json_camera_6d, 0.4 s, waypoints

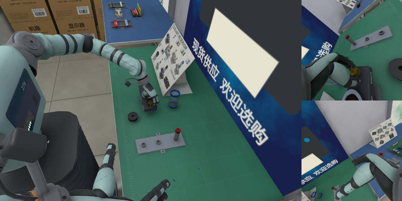R -21 103 274, 26 -29 92, 82 58 -5, 81, tips 13 -10 103, 18 89 104, 3 90 105. L -3 10 961, -4 67 74, -80 -47 37, 30, tips 13 -18 104, 20 -61 105, 6 -61 105. Base. Camera 801, 3 -67 -74
{"right": {"position": [-0.021, 0.103, 0.274], "rotation": [0.519, -0.765, -0.381, 0.815, 0.577, -0.048], "gripper": 0.081, "thumb": [0.013, -0.010, 0.103], "index": [0.018, 0.089, 0.104], "middle": [0.003, 0.090, 0.105]}, "left": {"position": [-0.003, 0.010, 0.961], "rotation": [-0.595, 0.582, -0.555, -0.803, -0.467, 0.371], "gripper": 0.030, "thumb": [0.013, -0.018, 0.104], "index": [0.020, -0.061, 0.105], "middle": [0.006, -0.061, 0.105]}, "base": [0.000, 0.000, 0.000]}

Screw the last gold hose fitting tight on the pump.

{"right": {"position": [-0.021, 0.103, 0.274], "rotation": [0.520, -0.765, -0.380, 0.815, 0.578, -0.048], "gripper": 0.081, "thumb": [0.013, -0.010, 0.103], "index": [0.018, 0.089, 0.104], "middle": [0.003, 0.090, 0.105]}, "left": {"position": [-0.002, 0.012, 0.959], "rotation": [0.191, 0.731, -0.656, -0.981, 0.119, -0.153], "gripper": 0.030, "thumb": [0.013, -0.018, 0.104], "index": [0.020, -0.061, 0.105], "middle": [0.006, -0.061, 0.105]}, "base": [0.000, 0.000, 0.000]}
